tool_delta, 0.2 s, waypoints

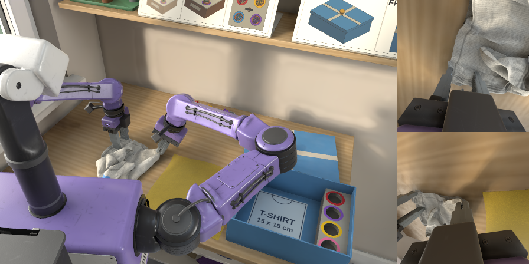R -115 807 879, -34 93 13, 86 37 -34, 3. L -265 824 939, 3 100 -1, -37 0 -93, 42. Base. Camera 841, 1 64 77, 100 -1 0

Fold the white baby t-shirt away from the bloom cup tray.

R500500500500500500502 L490500502500500500501 B500500500
